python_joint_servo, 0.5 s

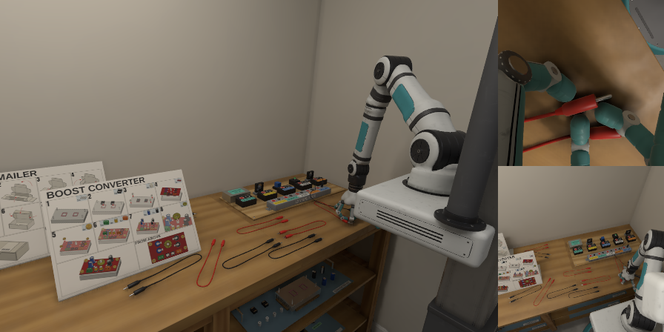R joints 30 45 124 -4 10 -113, 400 -204 1, 0 -2 -100, 6 100 -2, 25, tips 0 -21 133, 111 -36 131, 12 16 133, -12 15 132, -113 -36 129. Torso joints 814. Base. Camera -198 864 570, 76 -59 -28, -60 -80 4
arm.servo_j([0.532, 0.790, 2.160, -0.071, 0.183, -1.974])
arm.gripper.move(0.025)
arm.move_thumb(0.000, -0.021, 0.133)
arm.move_index(0.111, -0.036, 0.131)
arm.move_middle(0.012, 0.016, 0.133)
arm.move_ring(-0.012, 0.015, 0.132)
arm.move_little(-0.113, -0.036, 0.129)
torso.move(0.814)
base.move(0.000, 0.000, 0.000)

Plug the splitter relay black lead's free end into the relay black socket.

arm.servo_j([0.529, 0.792, 2.160, -0.093, 0.181, -1.951])
arm.gripper.move(0.016)
arm.move_thumb(0.000, -0.016, 0.132)
arm.move_index(0.113, -0.037, 0.129)
arm.move_middle(0.009, 0.012, 0.132)
arm.move_ring(-0.009, 0.013, 0.132)
